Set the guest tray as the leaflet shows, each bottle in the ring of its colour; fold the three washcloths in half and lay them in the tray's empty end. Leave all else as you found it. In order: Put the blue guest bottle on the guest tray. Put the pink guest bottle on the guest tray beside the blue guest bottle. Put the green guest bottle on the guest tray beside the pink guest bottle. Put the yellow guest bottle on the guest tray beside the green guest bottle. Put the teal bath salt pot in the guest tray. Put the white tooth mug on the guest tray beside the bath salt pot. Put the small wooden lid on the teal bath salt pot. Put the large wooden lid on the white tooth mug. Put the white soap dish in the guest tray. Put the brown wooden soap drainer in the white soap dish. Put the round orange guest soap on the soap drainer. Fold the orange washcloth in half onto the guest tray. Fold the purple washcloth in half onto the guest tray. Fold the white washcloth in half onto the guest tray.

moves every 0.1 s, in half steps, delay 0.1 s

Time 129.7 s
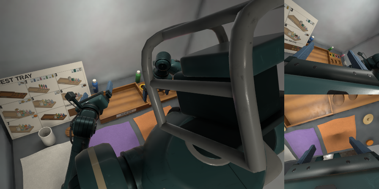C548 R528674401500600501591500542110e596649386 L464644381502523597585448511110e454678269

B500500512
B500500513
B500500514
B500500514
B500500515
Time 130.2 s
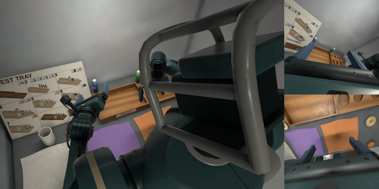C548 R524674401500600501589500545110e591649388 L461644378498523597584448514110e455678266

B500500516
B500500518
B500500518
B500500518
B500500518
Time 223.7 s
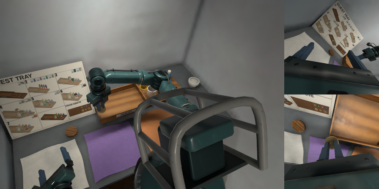C548 R463696397499600501563500578016e532658414 L425687324449523583565448555110e478720225

R581494544500514500500
R581494544499516497500
R583494545499516497500
R583494545500514500500
R583494545500514500500
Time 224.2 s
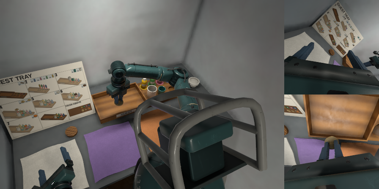C548 R485695409500600501573500569016e555657419 L425687324449523583565448555110e478721225

R580494546500516500500
R580494546500516500500
R581494544500514500500
R583494545499514497500
R583494545499514497500
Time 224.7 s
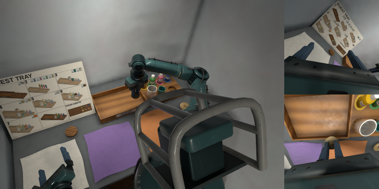C548 R504693420499600501580500560016e578654417 L425687324449523583565448555110e478721225

R580494546500516500500
R580494546500516500500
R578496551500510500500
R573498558
R571502561
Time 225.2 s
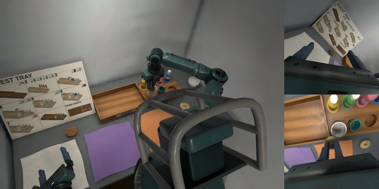C548 R527691434499600501587500549016e596648410 L425687324449523583565448555110e478721225

R570504561
R568508560
R563516556
R542538538
R519556517
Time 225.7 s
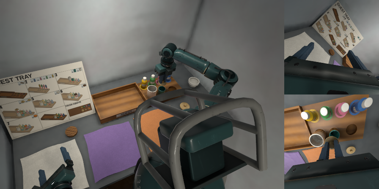C548 R545694449500600501587500549016e605644405 L425687324449523583565448555110e478721225

R505554504
R500538500
R501520498
R498506499
hold
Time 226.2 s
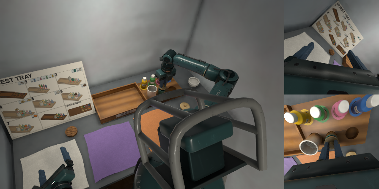C548 R546704450500600501587500549016e606644405 L425687324449523582565448555110e478721225

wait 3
R500502500
R498504499
R500508500
R500510500
R500512500
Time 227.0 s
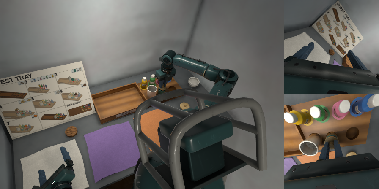C548 R546705450500600501587500549016e605644405 L425687324449523582565448555110e478721225

R500512500
R500512500
R500512500
R500510500
R500500500
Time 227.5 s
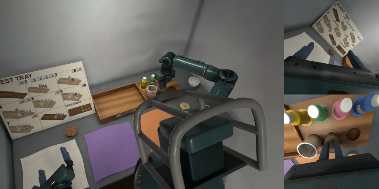C548 R546708450500600501587500549016e605644405 L425687324449523583565448555110e478721225

hold
hold
hold
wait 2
R500500500500500500519
hold
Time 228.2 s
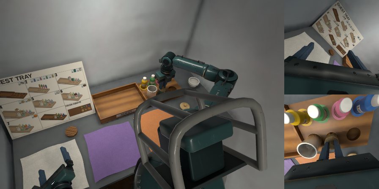C548 R546708450500600501587500549016e605644405 L425687324449523582565448555110e478721225

hold
hold
hold
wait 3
R500482500
R503464499
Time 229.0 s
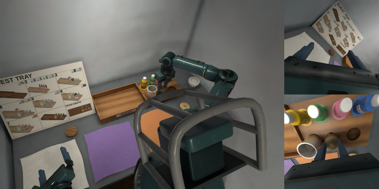C548 R546708450500600501587500549035e605644405 L425687324449523582565448555110e478721225

R512450492500502500500
R526450485500504500500
R547470472500508500500
R562494462500512500500
R571508457498514499500
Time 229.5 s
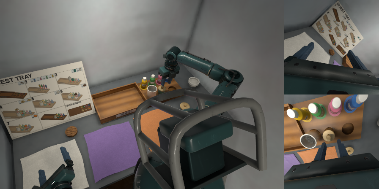C548 R549698448500600501588500548035e610641400 L425687324449523582565448555110e478721225

R571510457498512499500
R570510459500512500500e548480436
R570510459500512500500
R568516458500512500500
R565524461498512499500
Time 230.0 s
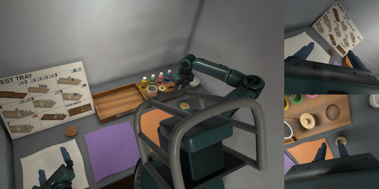C548 R570700436500600501593499536035e623634384 L425687324449523583565448555110e478721225

R550536469
R535544480500504500500
R518542488
R511532494
R505518498
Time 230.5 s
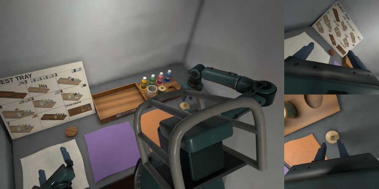C548 R581709429500600501595500531035e628631375 L425687324449523582565448555110e478721225

hold
R500500500
hold
hold
R500508500
R500516500
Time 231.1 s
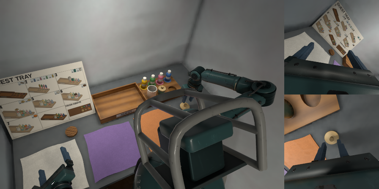C548 R582711428500600501595499531035e628631375 L425687324449523582565448555110e478721225

R500526500500498500500
R499532502
R500538500e497512512
R500536500e497514512
R500526500
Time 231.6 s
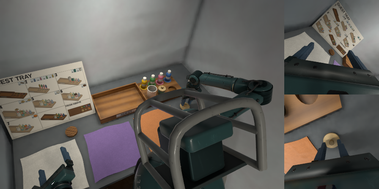C548 R582719428500600501595499532035e627632377 L425687324449524582565448555110e478721225

R500516500
R500508500
hold
hold
R500500500500500500497
hold
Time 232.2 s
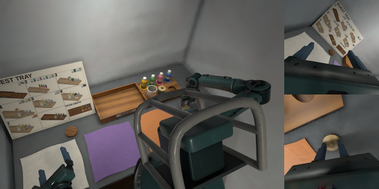C548 R582722428500600501595499532035e627634379 L425687324449523582565448555110e478721225

R500500500500500500497
hold
R500500500500500500497
hold
R500500500500500500497
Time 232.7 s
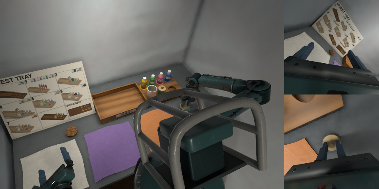C548 R582722428500600501595499532026e627634379 L425687324449523582565448555110e478721225

hold
R500500500500500500497
hold
R500500500500500500497
hold
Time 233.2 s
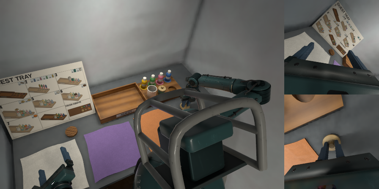C548 R582722428500600501595499532020e627634379 L425687324449523582565448555110e478721225

R500500500500500500497
hold
R500500500500500500497
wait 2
R499482502
R497460501
R497438501
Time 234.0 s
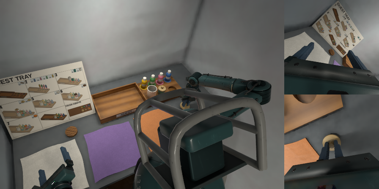C548 R582720429500600501595499532016e627633378 L425687324449524582565448555110e478721225

R495426502
R492416503
R485416504e501494494
R466426509e494502513
R443444515498498499500
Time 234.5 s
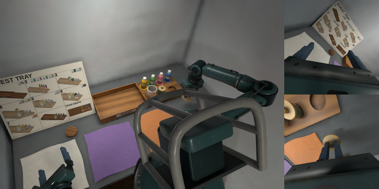C548 R580702429500600501595499532016e628630374 L425687324449523582565448555110e478721225

R424468519498496499500
R414486522500494500500
R412492523500494500500
R414492524500496500500
R412494523500496500500
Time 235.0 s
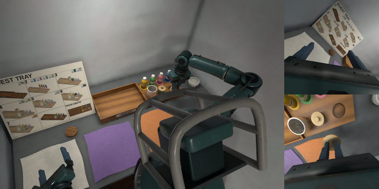C548 R558693435501600500594499535016e620633389 L425687324449523582565448555110e478721225

R412494523500496500500
R412492523500494500500
R414494524
R424504519502496501500
R439518515502496501500
